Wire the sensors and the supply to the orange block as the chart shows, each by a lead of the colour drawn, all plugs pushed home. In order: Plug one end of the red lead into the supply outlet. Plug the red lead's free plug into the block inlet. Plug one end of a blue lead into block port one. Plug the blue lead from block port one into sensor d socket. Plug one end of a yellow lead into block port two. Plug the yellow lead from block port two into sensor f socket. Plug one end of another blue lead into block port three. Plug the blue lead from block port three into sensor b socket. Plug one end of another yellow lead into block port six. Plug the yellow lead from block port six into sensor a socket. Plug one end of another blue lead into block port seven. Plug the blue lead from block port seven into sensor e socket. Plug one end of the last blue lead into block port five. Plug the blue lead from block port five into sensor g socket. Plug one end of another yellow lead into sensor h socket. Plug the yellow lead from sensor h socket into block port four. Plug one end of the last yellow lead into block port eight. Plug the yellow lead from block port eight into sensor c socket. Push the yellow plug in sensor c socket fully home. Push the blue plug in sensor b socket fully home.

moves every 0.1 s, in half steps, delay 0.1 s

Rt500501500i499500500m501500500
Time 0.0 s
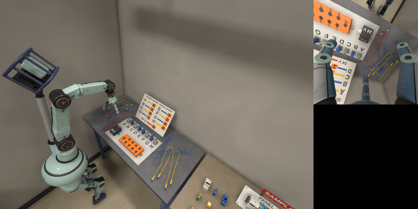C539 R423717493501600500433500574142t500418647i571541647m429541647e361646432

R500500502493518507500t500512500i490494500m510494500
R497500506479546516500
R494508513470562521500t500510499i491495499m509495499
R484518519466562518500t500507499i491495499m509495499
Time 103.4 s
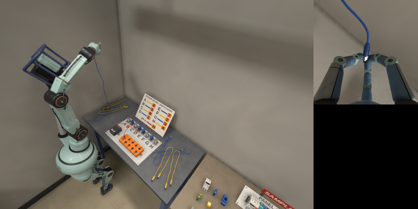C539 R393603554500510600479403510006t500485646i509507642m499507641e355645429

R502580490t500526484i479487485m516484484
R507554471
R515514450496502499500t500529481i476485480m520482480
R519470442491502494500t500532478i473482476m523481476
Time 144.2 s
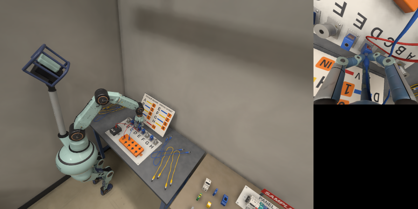C539 R482774500500600504422498563006t500490646i511507646m491506646e413666470

hold
R500508500t500528480i465479468m535479467
R500504500t500514491i480488485m520488485
R500502500t500496499i500499497m499500497
R500500500t500489501i508504500m491505500
R500496500t500489501i508505501m490506501
R500490498t500491502i508505502m491506502
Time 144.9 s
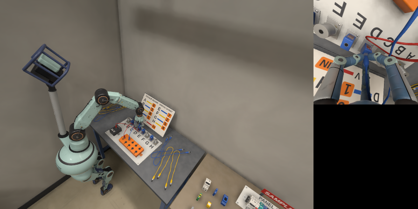C539 R482774500500600504422497563017t500483646i515508645m486508645e413666470

R500474500t500498501i503502501m496502501
R500454500m499500500
R500426500i499499500m501499500
R497404504500498500500
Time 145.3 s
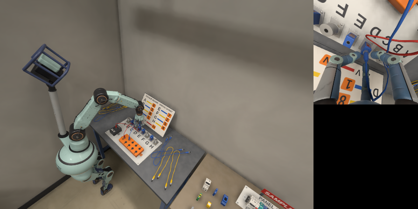C539 R482766500500600504422498563029t500478647i520511647m480511647e409663468

R489394514499492496500m501500500
R478398529498484489500
R460432554498470479500
R441470577497460471500
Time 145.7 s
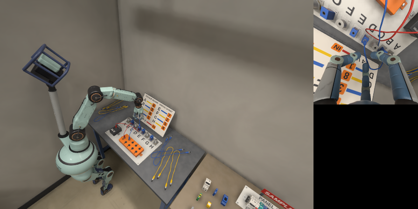C539 R479744504506600504417503556027t500478647i519511647m481511647e397655466

R431494589497460471500
R428502592498466475500
R430504593500468478500
R430504593500470480500
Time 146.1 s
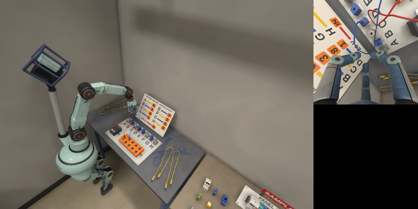C539 R466742522524597506408521533027t500478647i519511647m481511647e387652467

R430504593500472480500
R428506594500470480500
R428508594499470482500
R430510593497472481500
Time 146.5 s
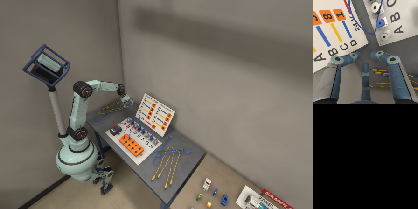C539 R448743545539591513408538509027t500478647i519511647m481511647e380651471

R430514595498470479500
R430520595500468478500
R432534591500468478500
R436552584500466476500
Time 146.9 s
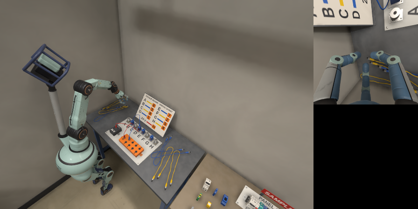C539 R433747566549584521416553487027t500478647i519511647m481511647e378654481

R446570573500466476500
R456584559498466477500
R468592543498468477500
R478590531500472480500
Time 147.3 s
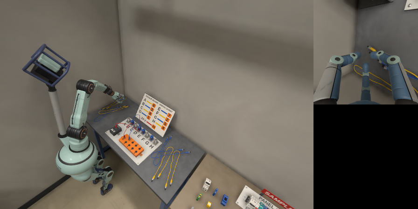C539 R422762581557575533433566467027t500478647i519511647m481511647e376662495

R490576519500482490500
R501560508501494496500
R506542503
R504528501
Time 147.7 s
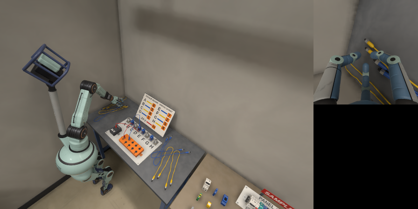C539 R419776586558571540441571460027t500478647i519511647m481511647e376668502

R502514500
hold
R502500498
hold
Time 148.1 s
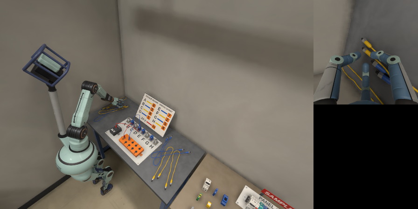C539 R420780586559571540442571460027t500478647i519511647m481511647e377670504

hold
hold
R516514513500490500500
R529528522500484500500
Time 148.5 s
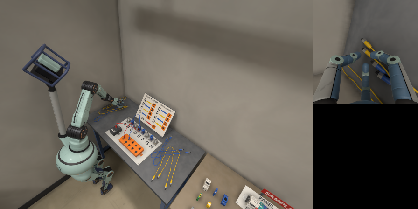C539 R421781587557571541443571459027t500478647i519511647m481511647e378671505

R523532517500488500500
R511528508
R504524503
R504520503
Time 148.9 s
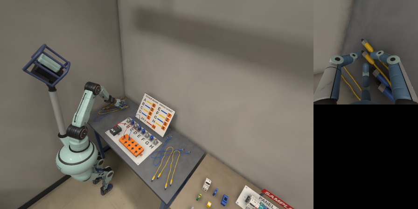C539 R424787589555571544445571456027t500478647i519510647m481511647e381674508

R504516503
R504514503i501503501
R504512503i502505502
Ri502507502
